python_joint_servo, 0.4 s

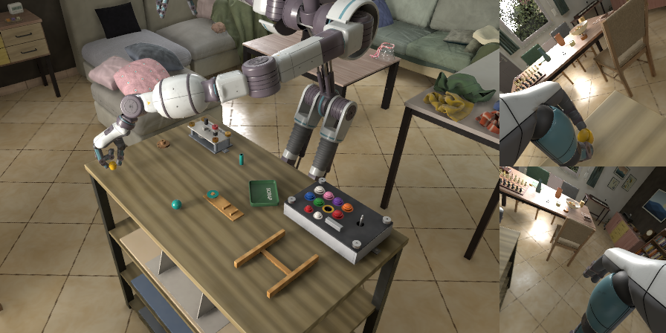R joints 115 98 -62 138 -97 99 -119, 419 -460 1312, -1 1 -100, 90 -44 -1, 119, tips 21 -14 152, 30 130 154, 6 130 155. L joints 102 3 -103 46 71 -45 40, 968 -113 951, 1 0 -100, -97 25 -1, 11, tips 22 -36 153, 24 -80 155, 9 -54 87. Torso joints 518. Base. Camera 1389 1165 1862, -52 -61 -60, -76 65 0
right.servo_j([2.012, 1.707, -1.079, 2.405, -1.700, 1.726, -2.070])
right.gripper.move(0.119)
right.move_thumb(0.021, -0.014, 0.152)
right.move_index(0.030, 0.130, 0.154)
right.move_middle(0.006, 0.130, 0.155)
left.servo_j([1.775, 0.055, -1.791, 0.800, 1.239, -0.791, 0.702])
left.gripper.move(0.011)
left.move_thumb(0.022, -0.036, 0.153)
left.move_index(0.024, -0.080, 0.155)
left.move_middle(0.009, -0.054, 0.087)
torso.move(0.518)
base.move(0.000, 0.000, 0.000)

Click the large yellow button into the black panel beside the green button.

right.servo_j([2.012, 1.710, -1.079, 2.404, -1.700, 1.724, -2.073])
left.servo_j([1.854, 0.316, -1.819, 1.193, 1.173, -0.816, 0.816])
left.gripper.move(0.000)
left.move_thumb(0.023, -0.046, 0.151)
left.move_index(0.025, -0.070, 0.152)
left.move_middle(0.009, -0.054, 0.081)
